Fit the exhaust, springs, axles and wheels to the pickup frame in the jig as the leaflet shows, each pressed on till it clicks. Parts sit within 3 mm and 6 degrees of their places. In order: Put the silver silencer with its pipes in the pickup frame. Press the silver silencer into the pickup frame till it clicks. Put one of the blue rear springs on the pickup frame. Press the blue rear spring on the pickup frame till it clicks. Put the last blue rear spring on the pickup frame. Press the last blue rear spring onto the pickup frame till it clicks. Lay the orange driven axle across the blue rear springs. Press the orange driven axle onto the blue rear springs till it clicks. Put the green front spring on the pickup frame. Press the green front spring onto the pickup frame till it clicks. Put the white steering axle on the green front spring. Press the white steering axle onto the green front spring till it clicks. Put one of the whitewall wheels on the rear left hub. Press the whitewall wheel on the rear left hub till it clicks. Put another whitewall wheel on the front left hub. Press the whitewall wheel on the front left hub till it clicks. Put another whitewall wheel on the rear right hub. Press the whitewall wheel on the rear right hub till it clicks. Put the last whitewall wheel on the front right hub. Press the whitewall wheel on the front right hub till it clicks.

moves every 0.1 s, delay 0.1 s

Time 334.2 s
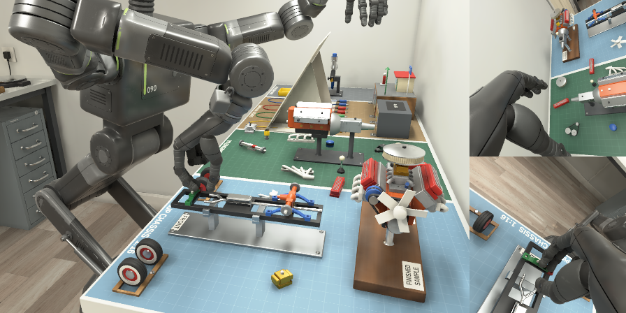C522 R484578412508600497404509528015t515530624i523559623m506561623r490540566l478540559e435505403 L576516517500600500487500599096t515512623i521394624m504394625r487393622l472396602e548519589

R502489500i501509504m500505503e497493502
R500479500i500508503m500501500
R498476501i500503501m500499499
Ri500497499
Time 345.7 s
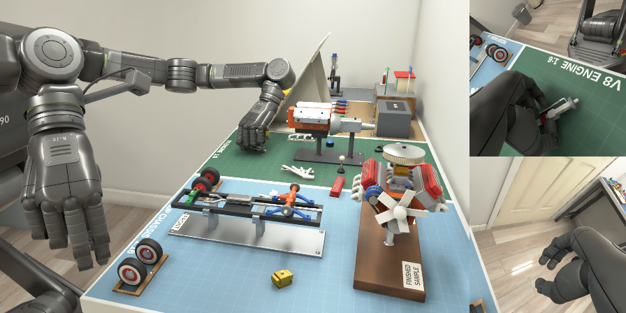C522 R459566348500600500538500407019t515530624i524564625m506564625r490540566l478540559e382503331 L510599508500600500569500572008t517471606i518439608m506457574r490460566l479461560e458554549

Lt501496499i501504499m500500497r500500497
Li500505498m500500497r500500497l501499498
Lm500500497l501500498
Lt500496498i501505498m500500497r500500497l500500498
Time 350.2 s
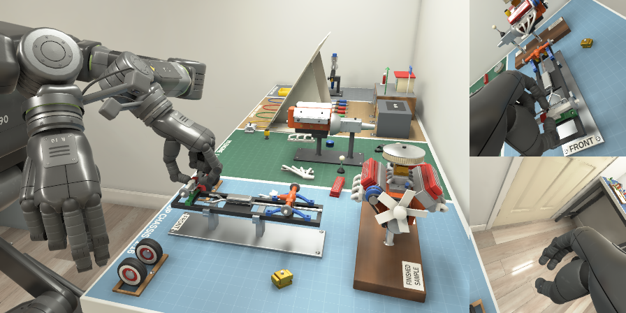C522 R459566348500600500538500407019t515530624i524564625m506564625r490540566l478540559e382503331 L482578412508600499402508521006t518468607i518439608m506455563r490458556l478458551e468546495

L500502501
L500502501
L500502501
L499502501
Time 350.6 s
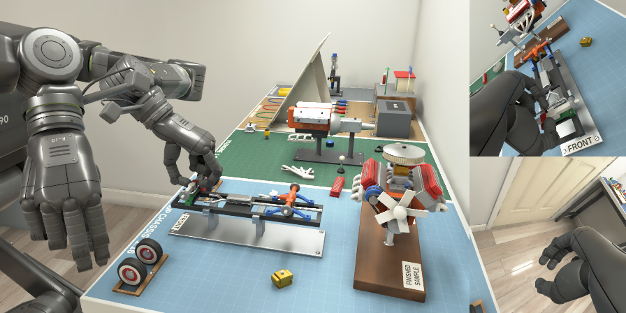C522 R459566348500600500538500407019t515530624i524564625m506564625r490540566l478540559e382503331 L482580412508600499402508521006t518468607i518439608m506455563r490458556l478458551e468547495

hold
L499500502
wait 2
Lt500498499i500503499
Lt499500500i500501500
Lt500501500i500499500
Lt500502500i500498500
Lt500503501i500498500
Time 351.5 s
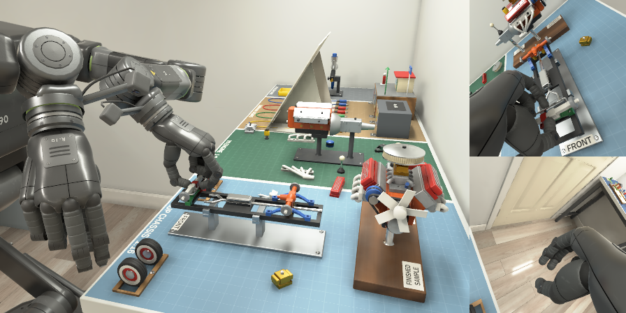C522 R459566348500600500538500407019t515530624i524564625m506564625r490540566l478540559e382503331 L482580412508600499402508521007t518469606i518438608m506455563r490458556l478458551e468547495

L500499501t500504501i500497500
Lt500502500
Lm500501502r500501502l500501501
L499497501t499503499i499496499m500502506r500501504l500502504
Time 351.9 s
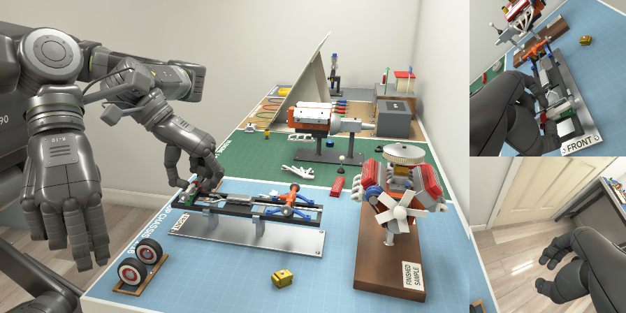C522 R459566348500600500538500407019t515530624i524564625m506564625r490540566l478540559e382503331 L482580412508600499402508521012t518472607i518435608m506455563r490458556l478458551e468547495

L499494501i499496500m500502507l500501503
L498492501i499497500m500501507r500501507l501501505
L496490502t500501500m500500506r500501505
L490491504501502502500r500501505l500500503e502491501
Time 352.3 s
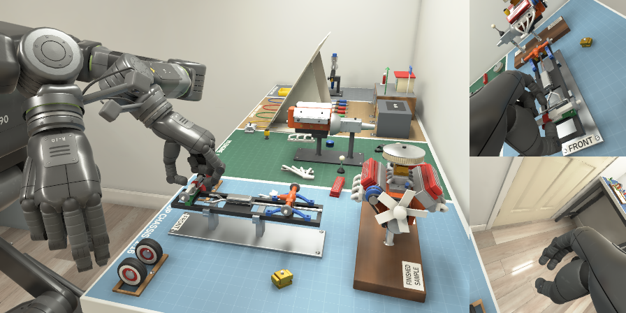C522 R459566348500600500538500407019t515530624i524564625m506564625r490540566l478540559e382503331 L482578412508600499402508521016t517475606i517431608m506457572r490460563l478460556e468546495

L483494506501506506500l500500502e504486506
L483499507501507507500e503489508
L490503505m500500501l501500501
L497508502l501500501
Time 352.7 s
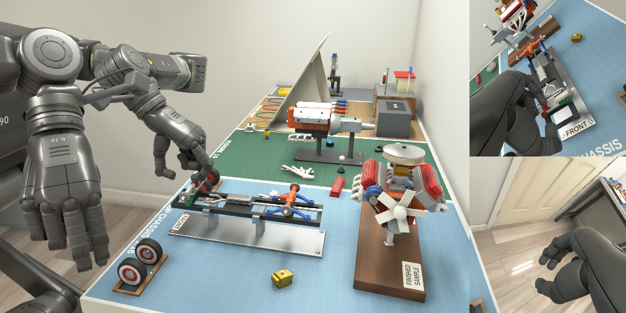C522 R459566348500600500538500407019t515530624i524564625m506564625r490540566l478540559e382503331 L476577414501600500404501527016t517475606i517431608m506457574r490460566l478460558e469543497

L499512501500500501500
L499513501
L499516501l500501501
L498517501i499498503
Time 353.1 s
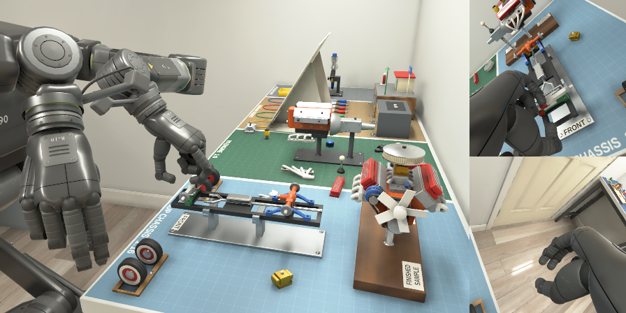C522 R459566348500600500538500407019t515530624i524564625m506564625r490540566l478540559e382503331 L476579414501600498404502527016t517475606i518432605m506457574r490460566l479460559e469544498

Li499497505
L497509501i499497507
L497499501i498496508
L497489501i498496508
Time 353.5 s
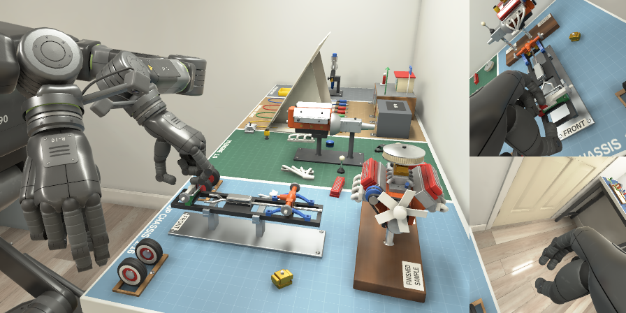C522 R459567348500600500538500407019t515530624i524564625m506564625r490540566l478540559e382503331 L476579414502600498404502527016t517475606i517432606m506457574r490460566l479461560e469544498

L498480501i499496506e501482497
L499478502i499497503e502478499
L499485502i500501498
Li501502496
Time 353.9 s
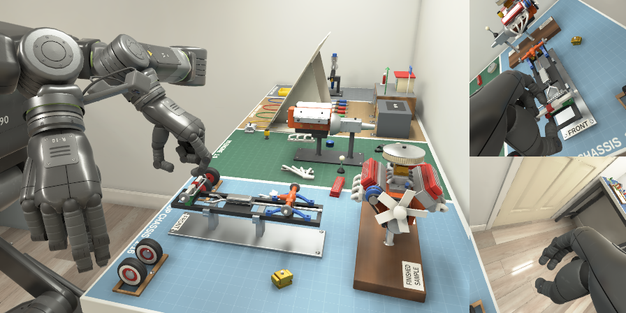C522 R459567348500600500538500407019t515530624i524564625m506564625r490540566l478540559e382503331 L476573414500600500404500528018t517475606i516429611m506457574r490460566l479461560e470538497

Li501502496
hold
Lt500500501i500499501
Lt501505509i498492511
Lt501518517i498478517
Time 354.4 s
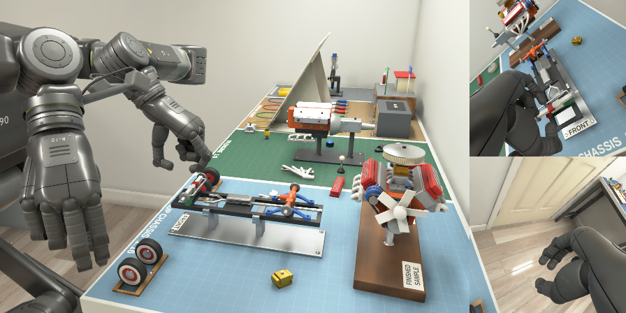C522 R459566348500600500538500407019t515530624i524564625m506564625r490540566l478540559e382503331 L476573414500600500404500528019t517476609i516428611m506457574r490460566l479461560e470538497

Lt501530516i499471514
Lt498530508i500477506
Li501486499
Lt497509498
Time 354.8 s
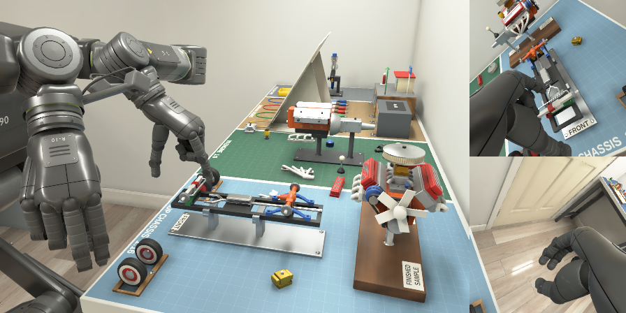C522 R459566348500600500538500407019t515530624i524564625m506564625r490540566l478540559e382503331 L476573414500600500404500528064t517507624i515398625m506457574r490460566l479461560e470538497

hold
Li500497499
hold
hold
hold
